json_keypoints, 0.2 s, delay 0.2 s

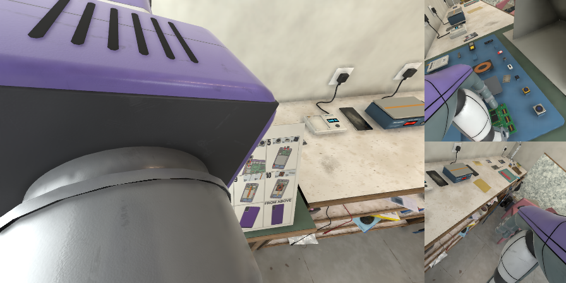R 355 -11 1266, 0 0 -100, 100 0 0, 96, tips 15 -12 123, 21 106 124, 4 106 125, -13 107 122. L 70 499 888, -4 -25 -97, -98 20 -1, 20, tips 15 -22 124, 15 -71 125, 6 -44 69, -10 -41 61. Base. Head 70 50. Camera 66 73 1398, 22 61 -76, 94 -34 0
{"right": {"points": [354.9, -11.3, 1385.5, 297.0, -11.0, 1265.5, 413.0, -10.9, 1265.6], "thumb": [14.9, -12.0, 123.1], "index": [21.1, 105.6, 124.2], "middle": [4.0, 106.2, 125.3], "ring": [-12.5, 106.7, 121.6]}, "left": {"points": [75.2, 529.3, 1004.6, 50.2, 503.5, 888.3, 89.8, 495.3, 888.6], "thumb": [15.3, -21.9, 124.4], "index": [15.1, -71.0, 125.2], "middle": [6.4, -43.6, 69.5], "ring": [-10.0, -40.9, 61.3]}, "base": [0.0, 0.0, 0.000], "head": [1.226, 0.867]}

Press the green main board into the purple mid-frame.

{"left": {"points": [75.3, 529.3, 1023.3, 57.7, 501.9, 907.1, 82.6, 496.7, 907.3], "thumb": [15.4, -25.3, 123.2], "index": [15.3, -68.2, 124.7], "ring": [-10.0, -40.9, 61.1]}, "base": [0.0, -0.1, 0.000]}
